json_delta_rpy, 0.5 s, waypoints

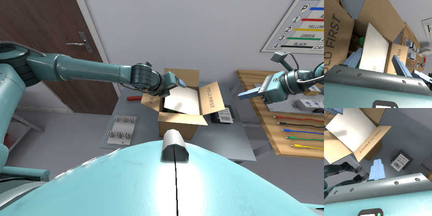R 442 -282 353, 35 46 -81, 80 -60 0, 0. L 491 -16 320, 51 -51 -69, -2 -81 59, 85. Base. Head 5 52. Camera 104 6 683, 61 5 -79, 8 -100 0

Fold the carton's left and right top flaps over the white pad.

{"right": {"position": {"x": -0.2, "y": -0.1, "z": -0.3}}, "left": {"position": {"x": 0.8, "y": 22.1, "z": 55.5}, "rotation": {"roll": 8.5, "pitch": -0.4, "yaw": -0.9}, "grip": 0.41}, "head": {"pan": 0.1, "tilt": 0.0}}
